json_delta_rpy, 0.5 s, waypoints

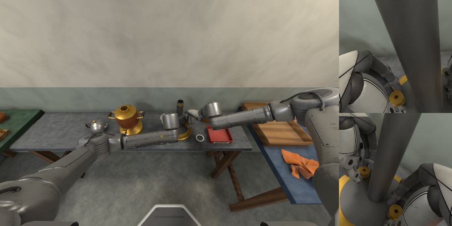R 635 -115 54, -14 22 -96, 86 51 -1, 23, tips 15 31 134, 26 70 136, 7 72 136, -11 65 132. L 635 -10 55, 14 -22 -97, -86 -51 -1, 23, tips 16 -32 134, 25 -71 135, 7 -72 136, -12 -64 131. Base. Head 0 46. Camera 137 -2 683, 69 0 -72, 0 -100 0

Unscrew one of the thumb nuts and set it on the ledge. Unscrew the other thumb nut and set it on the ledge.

{"right": {"position": {"x": 0.7, "y": 1.2, "z": 0.4}, "rotation": {"roll": 0.3, "pitch": -0.4, "yaw": -60.7}, "grip": 0.29, "thumb": {"thumb_x": -0.4, "thumb_y": -3.4, "thumb_z": 0.1}, "index": {"index_x": -0.8, "index_y": 4.3, "index_z": -1.0}, "middle": {"middle_x": -0.1, "middle_y": 2.1, "middle_z": -0.9}, "ring": {"ring_x": 0.0, "ring_y": 9.0, "ring_z": 0.0}}, "left": {"position": {"x": 0.4, "y": 3.2, "z": -0.6}, "rotation": {"roll": -0.6, "pitch": 0.2, "yaw": -60.3}, "grip": 0.29, "thumb": {"thumb_x": -0.6, "thumb_y": 4.3, "thumb_z": 1.1}, "index": {"index_x": -0.3, "index_y": -2.4, "index_z": 0.4}, "middle": {"middle_x": 0.0, "middle_y": -2.6, "middle_z": -0.7}, "ring": {"ring_x": 0.0, "ring_y": -10.0, "ring_z": 0.0}}, "base": {"forward": -0.2, "left": 0.2, "turn_left": 0.0}}
